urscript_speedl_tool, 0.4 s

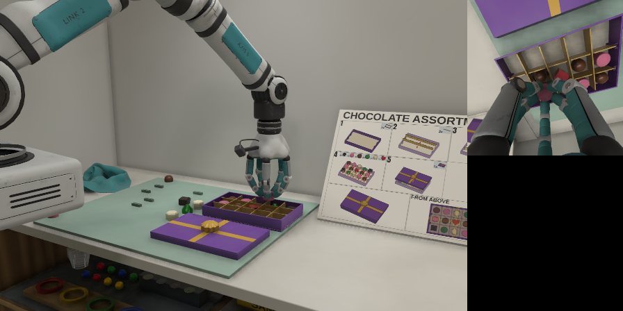R 84 325 1065, 0 100 0, 21 0 98, 22, tips 0 -19 146, 18 -6 147, 11 15 147, -11 15 146, -18 -6 146. Base. Camera 401, 0 21 98, 100 1 0

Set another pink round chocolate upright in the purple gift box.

speedl(in_tool([-0.090, -0.060, 0.025, 0.00, 0.00, 0.00]), a=5)
rq_move(244)
set_thumb([0.000, 0.000, 0.000])
set_index([-0.001, -0.004, -0.001])
set_middle([0.000, 0.000, 0.000])
set_ring([0.000, 0.000, 0.000])
set_little([0.000, 0.000, 0.000])
set_base([0.000, 0.000, 0.000])
